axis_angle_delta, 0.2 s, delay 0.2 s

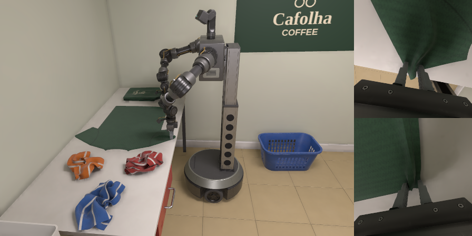R 426 -40 814, 1 0 -100, 0 -100 0, 25. L 313 437 814, 1 -1 -100, 0 -100 1, 25. Base. Camera 66 1893 1723, 12 -88 -46, -99 -12 -4

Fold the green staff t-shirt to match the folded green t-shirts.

right position: 0.0 0.7 -0.4; rotation: 0.30 0.95 -0.02 0.4; gripper: 1.7
left position: 0.0 0.2 -0.4; rotation: 0.54 0.81 -0.23 0.4; gripper: 1.7
base: 0.0 0.0 0.0
